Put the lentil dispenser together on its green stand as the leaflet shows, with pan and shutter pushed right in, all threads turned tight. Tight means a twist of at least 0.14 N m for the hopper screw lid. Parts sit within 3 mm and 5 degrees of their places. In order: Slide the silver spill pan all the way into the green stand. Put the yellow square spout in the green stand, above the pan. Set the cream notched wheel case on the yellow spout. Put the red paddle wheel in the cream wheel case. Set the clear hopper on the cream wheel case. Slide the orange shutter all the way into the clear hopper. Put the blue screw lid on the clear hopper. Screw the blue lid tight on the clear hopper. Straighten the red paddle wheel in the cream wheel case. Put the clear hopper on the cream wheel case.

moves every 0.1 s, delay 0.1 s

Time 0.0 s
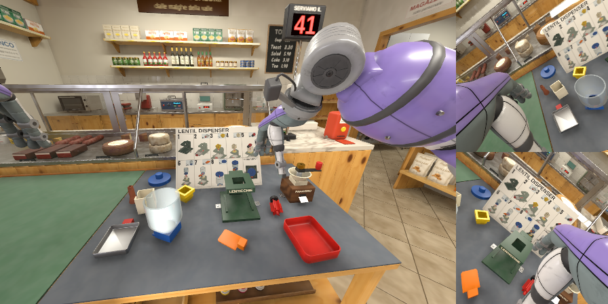C522 R524539334500600500476500597096t515488623i521606624m504606625r487607622e595525292 L419521301500600500524500403096t515512623i521394624m504394625r487393622e383514230 E486522

hold
R500497500 L500497500e500502504
R500491499e497499503 L500491499e501502510
R500482499e494496505 L500483499e502499514
R500476500501500500500e493490504 L500476500e504494517
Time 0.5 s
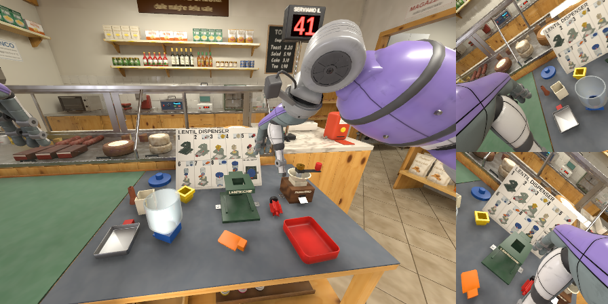C522 R524538334500600500476500597096t515488623i521606624m504606625r487607622e594526293 L419520301500600501523501403096t515512623i521394624m504394625r487393622e383516233 E486522

R500474500e494484502 L500474500501500500500e505490515
R500477500e496483501 L501477500e504489511
R500478500e497483500 L500478499e504487509
R500477500e497481500 L500477500e505485509
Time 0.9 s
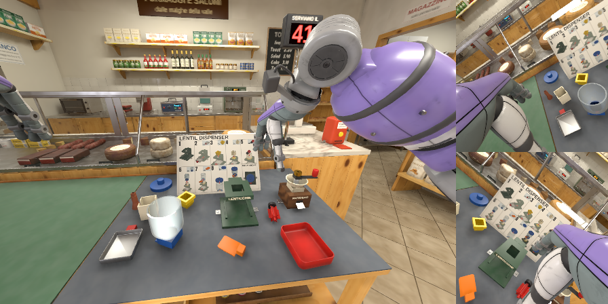C522 R523536336500600501476499597096t515488623i521606624m504606625r487607622e591530296 L419518303500600502523502403096t515512623i521394624m504394625r487393622e384522241 E486522

R500478500e497481499 L500478501e505485509
R500481501e498482498 L500481501e504486507
R500487501499500500500e500485497 L500488501499500500500e503488503
R500496501e499493499 L500496501
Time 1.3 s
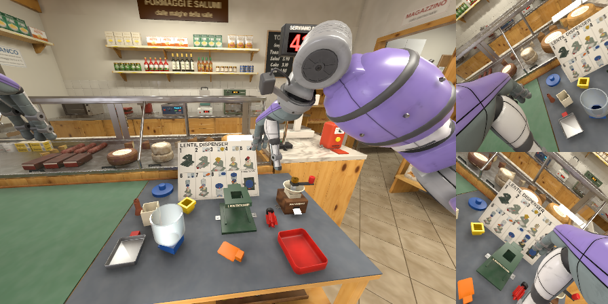C522 R522538339500600501476499597096t515488623i521606624m504606625r487607622e589532298 L418519305500600501523501403096t515512623i521394624m504394625r487393622e385526246 E486522

hold
hold
L500498500
hold
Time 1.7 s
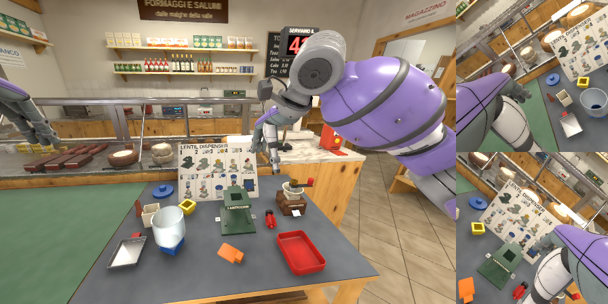C522 R522539339500600500476500597096t515488623i521606624m504606625r487607622e589532299 L418521306500600501523501403096t515512623i521394624m504394625r487393622e385527247 E486522

hold
B503503494
B509508480
B517514464
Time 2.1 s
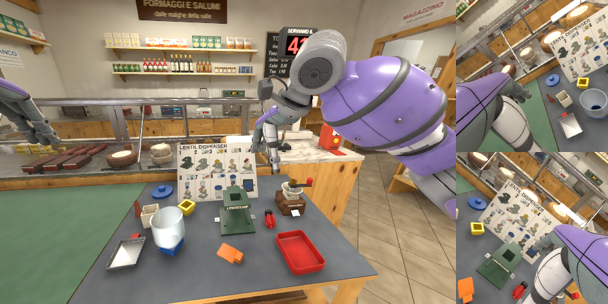C522 R522539339500600500476500597096t515488623i521606624m504606625r487607622e589532299 L418521306500600501523501403096t515512623i521394624m504394625r487393622e385527246 E486522

B524520450
B530525440
B533528432
B534528430
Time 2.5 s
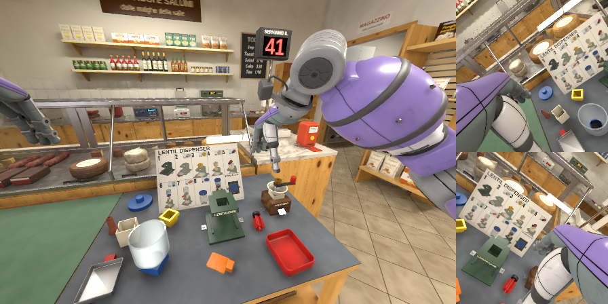C522 R522539339500600500476500597096t515488623i521606624m504606625r487607622e589532300 L418521306500600501523501403096t515512623i521394624m504394625r487393622e386527243 E486522

B534527431
B531524436
B526521447
B519516459
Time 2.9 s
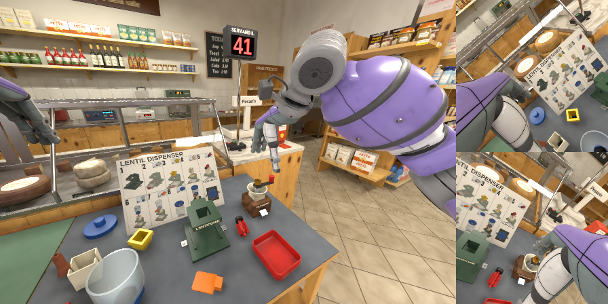C522 R522539339500600500476500597096t515488623i521606624m504606625r487607622e589532299 L418521306500600500523500403096t515512623i521394624m504394625r487393622e387527243 E486522

B512510475
B504504490
hold
hold
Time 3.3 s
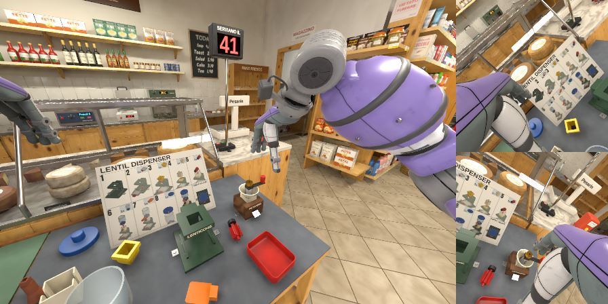C522 R522539339500600500476500597096t515488623i521606624m504606625r487607622e590532298 L418521306500600500523500403096t515512623i521394624m504394625r487393622e386527247 E486522

hold
hold
hold
hold
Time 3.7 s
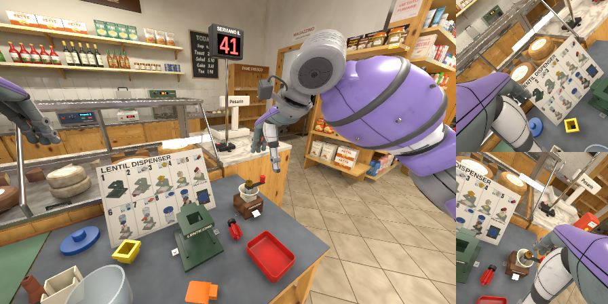C522 R522539339500600500476500597096t515488623i521606624m504606625r487607622e589532298 L418521306500600501523501403096t515512623i521394624m504394625r487393622e385527247 E486522

hold
E507510
E524534
E543560
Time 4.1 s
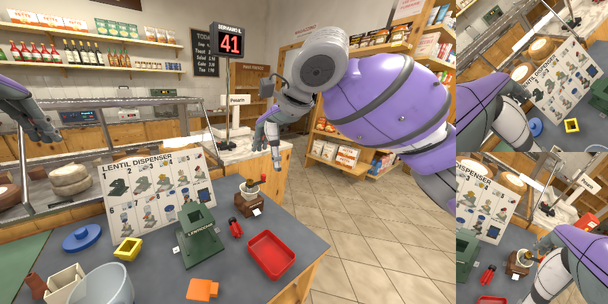C523 R524539339500600500478500597096t515488623i521606624m504606625r487607622e590532297 L419520307500600501522501402096t515512623i521394624m504394625r487393622e386526249 E487523

E553574
E546565
hold
hold
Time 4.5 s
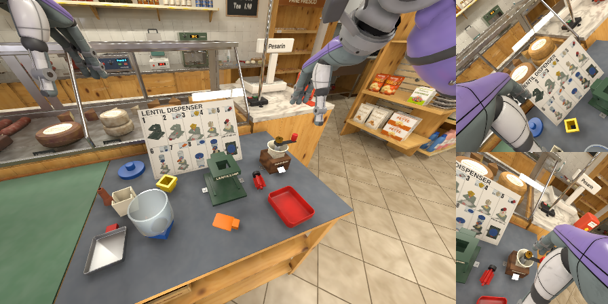C539 R545533334500600500497500600096t515488623i521606624m504606625r487607622e602525280 L436514323500600501503501400096t515512623i521394624m504394625r487393622e392520272 E498539

hold
hold
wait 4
Li501500500r500507501
Li502500500m501500500r500533498
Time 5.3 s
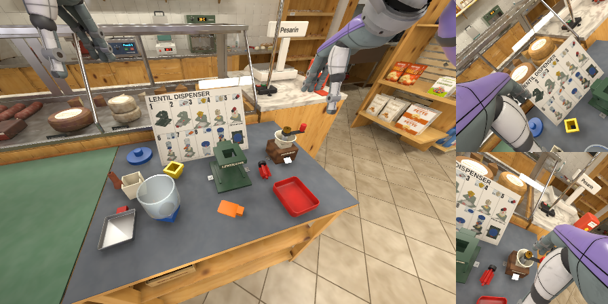C541 R548532333500600500500500600096t515488623i521606624m504606625r487607622e603525278 L439513325500600501500501400096t515512623i521394624m504394625r487393622e393519275 E500541

Lm502500500r502562474
Li502500500r502556453
Lr504532449
Lr502508471
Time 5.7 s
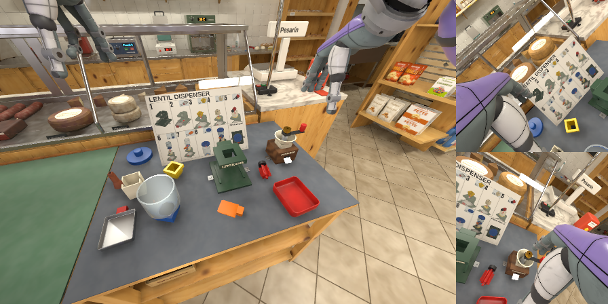C541 R548532333500600500500500600096t515488623i521606624m504606625r487607622e603525278 L439513325500600501500501400096t515512623i523394624m506394625r488452599e393519275 E500541

hold
Lr500500495
R502500496501497500500 L499504500500503500500t500495501i500508501m500505500
R506498488502491500500 L497511499500509500500t500490501i500514501m500511500e488506487
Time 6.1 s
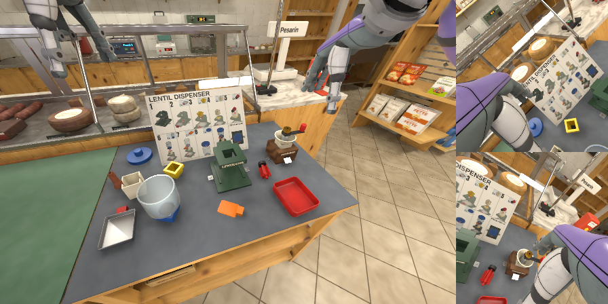C541 R548532333500600500500500600096t515488623i521606624m504606625r487607622e603525278 L439513325500600501500501400096t515512623i524395624m506394625r490460569e393519275 E500541

R510497481504486501500 L494519497501516500500t500489501i500514501m500512500e480508477
R512496476505482501500 L491525496501522500500t500487500i500511500m500512500e478515471
R511497477504483501500 L490529496501526499500t500488500i500511500m500512500e480520473
R509497482503486501500 L489531496500528499500t500487500i500511500m500512500e482520473
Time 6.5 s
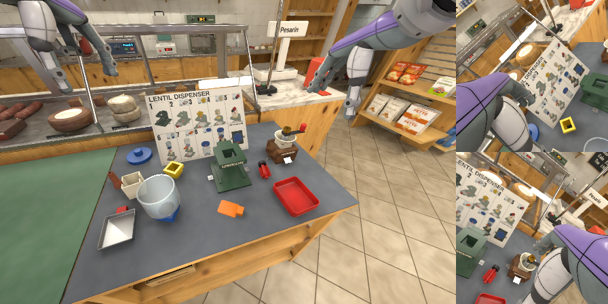C541 R551531326499600505481495598096t515488623i521606624m504606625r487607622e611527269 L436521324500600501478501402077t515500624i524410626m506406625r490460566e386523267 E500541

R505498490502491501500 L489532497500528499500t500486500i500511500m500512500
R502499496 L489532497501527499500t500489500i500505500m500511500
L489531497501527499500t500497500i500505500m500505500
L489531497501527500500t500498500m500504500
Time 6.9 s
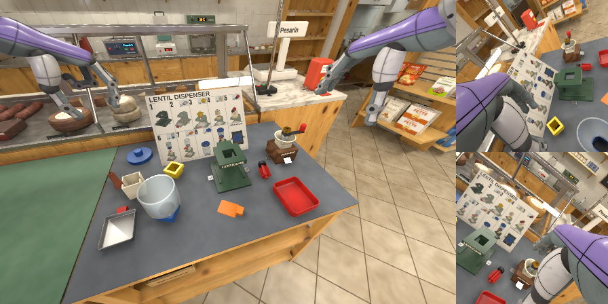C541 R554530321497600509467491594096t515488623i521606624m504606625r487607622e615528262 L432535323502600502441503419048t515484624i524423626m506421625r490460566e380531257 E500541

L489532496501527500500
L489531496500527499500t500489499i499506499m500506499r500500498
L490531497500528499500t500498500i500500499m500501500r500501500
L490531497500528500500i500499500r500500501
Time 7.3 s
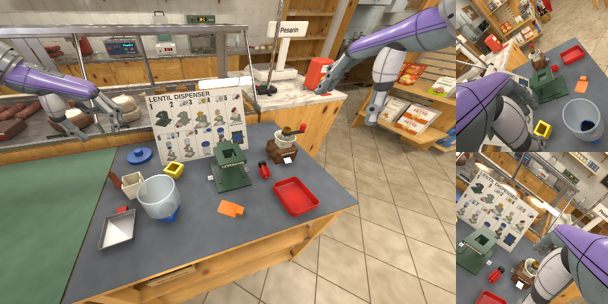C541 R554530321497600509467491594096t515488623i521606624m504606625r487607622e615528262 L427548321504600502414504450041t515481624i524426626m506425625r490460566e378536252 E500541

L490532497500528500500r500500501
L490531497500527499500e504509507
L490532496500528499500e505507510
L489531496501528500500e507509513
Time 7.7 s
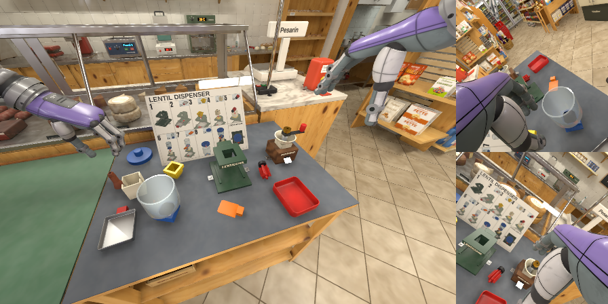C541 R554530321497600509467491594096t515488623i521606624m504606625r487607622e615528262 L423562319506600500401505488041t515481624i524425625m506426625r490460566e379541254 E500541

L490531497501527500500e509512514
L490531497500527500500e510511516
L490531497499527500500e511510517
L490530497500527500500e511509516
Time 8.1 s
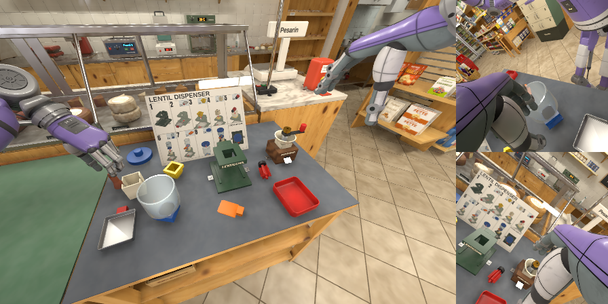C541 R554530321497600509467491594096t515488623i521606624m504606625r487607622e615528262 L419575318506600498405506529041t515481624i524425625m506426625r490460566e383545260 E500541

L490531497500528500500e511505515
L490531497500527500500e510502515
L491531497500527500500e509499514
L491532497500527500500e509497515
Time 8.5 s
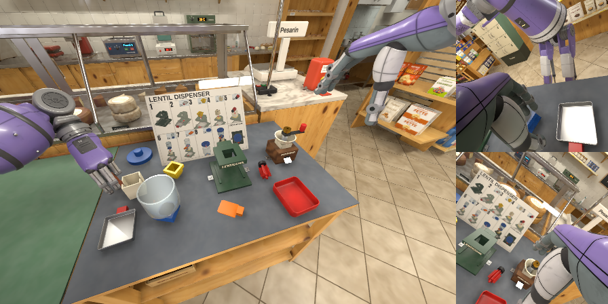C541 R554530321497600509467491594096t515488623i521606624m504606625r487607622e615528262 L414589316506600495424507565041t515481624i524425625m506426625r490460566e387548267 E500541

L490531497500526500500e508494513
L491529497499523500500e508497510
L493525498500518500500e507502508
L496521499500513500500e506502507
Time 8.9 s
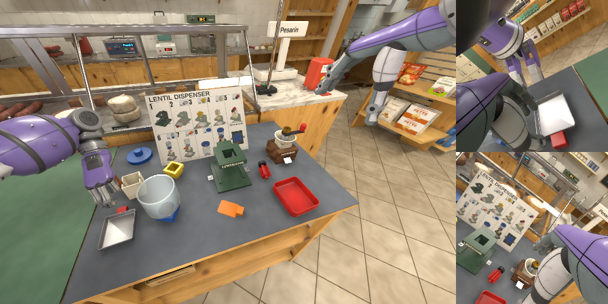C541 R554530321497600509467491594096t515488623i521606624m504606625r487607622e615528262 L410602315504600492454509588041t515481624i524425625m506426625r490460566e391547272 E500541

L498514499500508500500e504499505
L499507500
hold
L500500500
